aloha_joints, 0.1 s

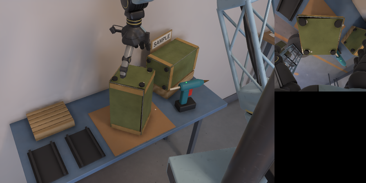R joints -33 25 -12 101 6 55 49, 651 258 372, 0 0 -100, 86 -51 0, 152, tips 0 -119 156, 30 118 160, 0 118 160, -30 118 160. Torso joints 571. Base. Camera -243 426 986, 74 -16 -65, -19 -98 3
[-0.576, 0.434, -0.211, 1.766, 0.106, 0.954, 0.853, 1.00, 0.000, -0.119, 0.156, 0.030, 0.118, 0.160, 0.000, 0.118, 0.160, -0.030, 0.118, 0.160, 0.571, 0.000, 0.000, 0.000]

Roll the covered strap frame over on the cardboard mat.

[-0.577, 0.450, -0.206, 1.781, 0.109, 0.924, 0.847, 1.00, 0.000, -0.120, 0.156, 0.030, 0.117, 0.160, 0.000, 0.117, 0.160, -0.030, 0.117, 0.160, 0.571, 0.000, 0.000, 0.000]
